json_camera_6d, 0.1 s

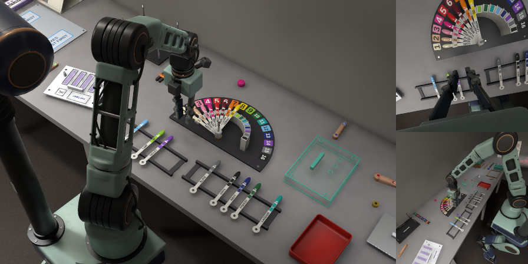R -41 -52 1523, 0 64 77, 81 45 -38, 23. Base. Camera 1238, 0 -65 -76
{"arm": {"position": [-0.041, -0.052, 1.523], "rotation": [0.593, -0.616, 0.518, 0.805, 0.455, -0.381], "gripper": 0.023}, "base": [0.000, 0.000, 0.000]}

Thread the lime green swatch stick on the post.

{"arm": {"position": [-0.092, -0.036, 1.514], "rotation": [0.614, -0.596, 0.517, 0.789, 0.472, -0.393], "gripper": 0.023}, "base": [0.000, 0.000, 0.000]}
